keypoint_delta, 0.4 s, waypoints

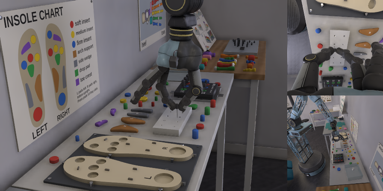R 80 336 913, -5 100 2, -95 -6 31, 3, tips 0 -15 176, 30 113 166, 0 12 178, -30 115 165. Base. Camera 1210, -1 32 95, 100 3 0

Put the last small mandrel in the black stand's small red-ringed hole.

R532473576495499500506500503t500504499i500500500m500495498r500499501
